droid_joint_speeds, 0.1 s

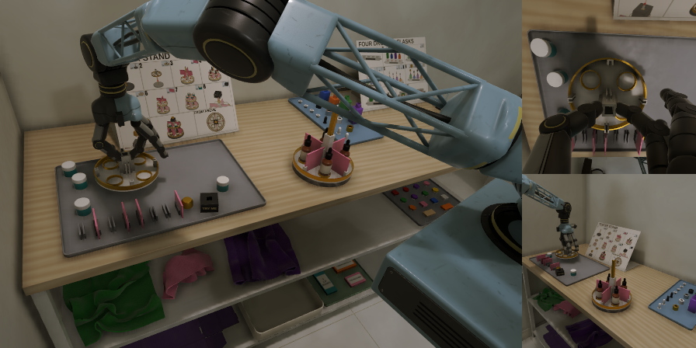R joints -41 71 -41 56 41 65 107, 872 356 112, 1 -3 -100, -20 -98 3, 17, tips 0 -21 174, 30 94 176, 0 19 177, -30 97 176. Torso joints 584. Camera 40 601 684, 60 -53 -60, -60 -79 10

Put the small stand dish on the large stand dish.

[-0.05, -0.41, -0.07, 0.64, -0.06, -0.11, -0.43, 0.99, 0.000, 0.000, 0.000, 0.000, 0.000, 0.000, 0.000, 0.000, 0.000, 0.000, 0.000, 0.000, 0.000]
